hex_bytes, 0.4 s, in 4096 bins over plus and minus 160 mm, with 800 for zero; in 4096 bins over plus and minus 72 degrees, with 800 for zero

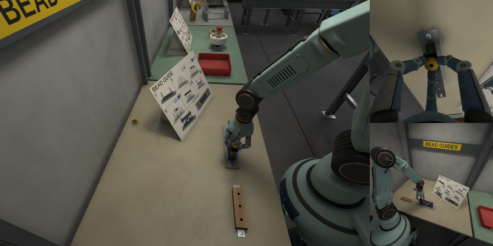R 204 600 468, 0 100 1, -65 -1 76, 24, tips 0 -20 147, 17 10 147, -17 10 147. Base. Camera 703, -1 71 70, 100 1 0

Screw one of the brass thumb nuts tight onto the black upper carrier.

800800800801801D46EF5800800800800800800800800800800800800
